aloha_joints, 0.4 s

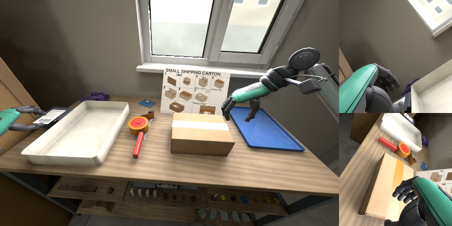R joints 40 67 1 109 94 -100 -34, 447 -351 209, -2 -14 -99, 50 85 -14, 49, tips 14 15 124, 21 79 125, 4 79 125, -13 80 122, -28 82 109. L joints 23 59 -6 83 135 -21 -74, 655 434 135, 73 -25 -64, -62 16 -77, 30, tips 15 -24 124, 21 -69 126, 4 -69 125, -12 -70 122, -28 -72 109. Torso joints 188. Base. Head -12 26. Camera 177 -19 468, 78 -19 -60, -21 -98 4
[0.403, 1.035, -0.112, 1.442, 2.363, -0.364, -1.293, 0.31, 0.015, -0.024, 0.124, 0.021, -0.069, 0.126, 0.004, -0.069, 0.125, -0.012, -0.070, 0.122, -0.028, -0.072, 0.109, 0.694, 1.162, 0.011, 1.899, 1.636, -1.738, -0.589, 0.52, 0.014, 0.015, 0.124, 0.021, 0.079, 0.125, 0.004, 0.079, 0.125, -0.013, 0.080, 0.122, -0.028, 0.082, 0.109, 0.188, 0.000, 0.000, 0.000, -0.211, 0.449]

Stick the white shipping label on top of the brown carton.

[0.438, 0.997, -0.070, 1.325, 2.361, -0.478, -1.344, 0.31, 0.015, -0.024, 0.124, 0.021, -0.069, 0.126, 0.004, -0.070, 0.125, -0.012, -0.070, 0.122, -0.027, -0.072, 0.109, 0.700, 1.161, 0.006, 1.900, 1.635, -1.738, -0.586, 0.52, 0.015, 0.015, 0.124, 0.021, 0.080, 0.125, 0.004, 0.079, 0.125, -0.013, 0.080, 0.122, -0.028, 0.082, 0.109, 0.188, 0.000, 0.000, 0.000, -0.210, 0.449]
